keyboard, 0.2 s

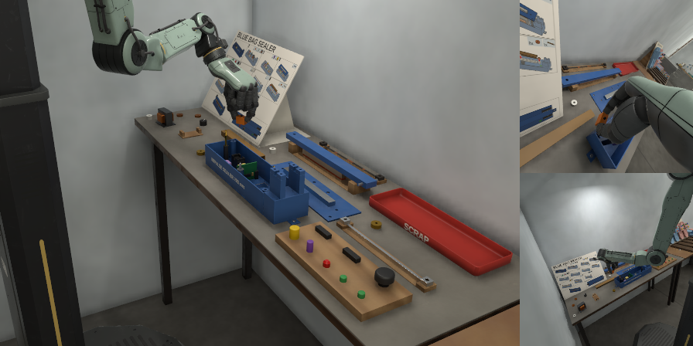R -44 542 1499, 2 100 0, 84 -2 -54, 10, tips 20 36 148, 21 77 150, 8 54 76, -14 52 67. Base. Camera 671, 1 43 90, 100 -2 0

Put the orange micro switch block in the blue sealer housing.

> a1 r4 s22 e8 x10
